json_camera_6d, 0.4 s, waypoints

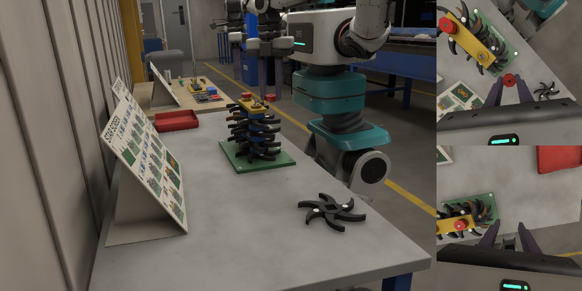R 80 -279 1365, 8 93 36, 13 -37 92, 52. L 157 -148 1020, 8 93 36, 90 9 -42, 34. Base. Camera 1272, -8 -93 -35
{"right": {"position": [0.080, -0.279, 1.365], "rotation": [-0.989, 0.027, 0.146, 0.127, -0.366, 0.922], "gripper": 0.052}, "left": {"position": [0.157, -0.148, 1.020], "rotation": [0.425, -0.355, 0.832, 0.902, 0.088, -0.423], "gripper": 0.034}, "base": [0.000, 0.000, 0.000]}

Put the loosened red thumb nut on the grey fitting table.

{"right": {"position": [0.096, -0.226, 1.238], "rotation": [-0.980, 0.007, 0.200, 0.185, -0.354, 0.917], "gripper": 0.052}, "left": {"position": [0.210, -0.102, 0.886], "rotation": [0.552, -0.335, 0.764, 0.830, 0.131, -0.542], "gripper": 0.024}, "base": [0.000, 0.000, 0.000]}
